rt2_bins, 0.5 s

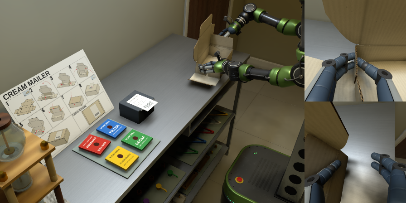R 518 -170 87, 61 30 -73, 31 -94 -12, 68, tips 0 -41 145, 12 44 146, -12 44 146. L 484 93 50, 93 -2 -37, 0 -100 4, 0, tips 0 8 144, 12 -6 146, -12 -6 146. Base. Camera -122 1429 891, 46 -66 -59, -82 -57 0

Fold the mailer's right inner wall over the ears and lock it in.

0 123 161 127 141 130 127 170 128 147 128 128 123 128 128 123 128 128 128 128 128 128 128 255 128 128 128 128 128 128 128 128 128 128 128 128
